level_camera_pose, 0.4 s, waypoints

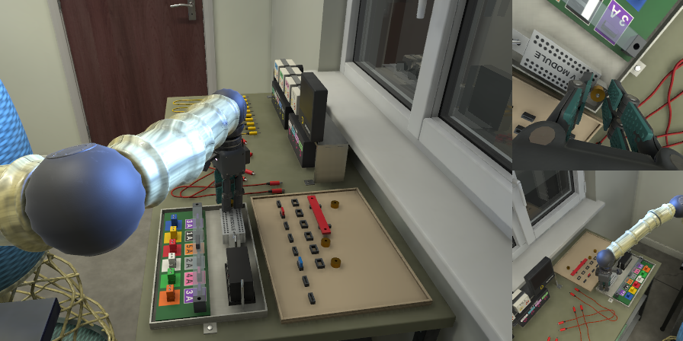R -63 568 814, -1 100 0, -44 -1 90, 26. Base. Camera 620, 0 51 86, 100 0 0
R484642453499600500456499590026 B500500500

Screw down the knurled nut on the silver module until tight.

R484642454499600500423499564026
